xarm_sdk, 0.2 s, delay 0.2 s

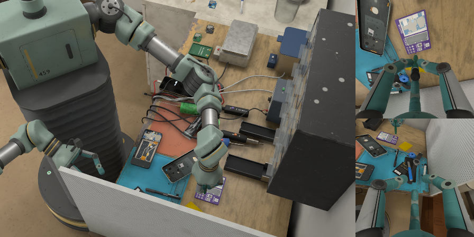R 411 -30 141, 71 50 -50, 49 -86 -15, 36, tips 0 -26 146, 23 13 147, -22 12 146. L 590 278 103, 0 0 -100, 56 83 0, 7, tips 0 14 146, 10 -5 147, -8 -4 146. Base. Camera 1015 -79 1259, -50 29 -82, 48 87 1
right.set_servo_cartesian([411.0, -29.7, 141.2, -163.5, -58.3, 15.8])
right.set_gripper_position(212)
right.move_thumb(0.0, -25.9, 146.5)
right.move_index(22.8, 13.1, 146.8)
right.move_middle(-21.7, 12.5, 146.2)
left.set_servo_cartesian([589.5, 278.0, 102.8, 179.9, -0.1, 145.9])
left.set_gripper_position(39)
left.move_thumb(0.0, 14.1, 146.2)
left.move_index(9.9, -4.7, 146.8)
left.move_middle(-8.1, -3.5, 145.9)
base.move(0.0, 0.0, 0.0)

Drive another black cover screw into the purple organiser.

right.set_servo_cartesian([411.3, -29.7, 141.1, -163.5, -58.4, 15.8])
right.set_gripper_position(214)
right.move_thumb(0.0, -25.4, 146.1)
right.move_index(22.3, 13.2, 146.2)
right.move_middle(-21.9, 12.5, 146.2)
left.set_servo_cartesian([548.6, 256.7, 127.4, 180.1, -0.1, 101.0])
left.set_gripper_position(115)
left.move_thumb(-1.0, -14.9, 127.2)
left.move_index(-13.1, 14.3, 126.8)
left.move_middle(13.9, 15.5, 125.9)
base.move(-0.1, 0.1, 0.0)
